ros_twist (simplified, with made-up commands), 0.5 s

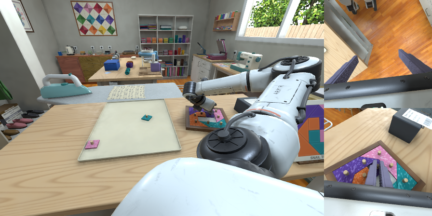R 82 -756 39, -38 -63 -67, -85 52 0, 9. L 492 182 362, 0 0 -100, 0 100 0, 128. Base. Head -68 30. Camera 104 -84 418, 32 -80 -50, -93 -37 0

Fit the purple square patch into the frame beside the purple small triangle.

right_twist: {linear: {x: 0.001, y: 0.000, z: 0.000}, angular: {x: 0.00, y: 0.00, z: 0.00}}
right_gripper: {position: 0.027}
left_twist: {linear: {x: 0.000, y: 0.000, z: 0.000}, angular: {x: 0.00, y: 0.00, z: 0.00}}
left_gripper: {position: 0.128}
cmd_vel: {linear: {x: 0.000, y: 0.000}, angular: {z: 0.000}}
head: {pan: 0.00, tilt: 0.00}
